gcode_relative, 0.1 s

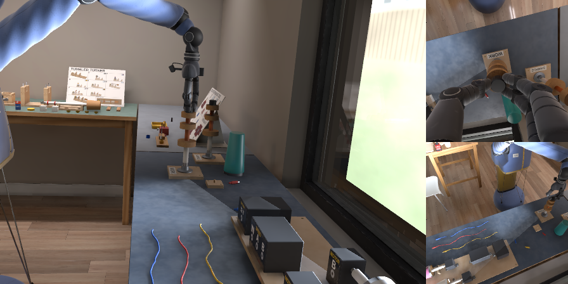R 871 -60 278, 0 0 -100, 28 96 0, 19, tips 0 -21 176, 15 20 178, -15 20 178. Base. Camera 685 -1747 529, 17 96 -22, 99 -15 7

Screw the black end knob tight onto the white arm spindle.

G91 G1 X0.2 Y0.3 Z-0.9 A-1.3 B0.3 C-0.8 S4.0
M100 (base) 0.0 0.0 0.1
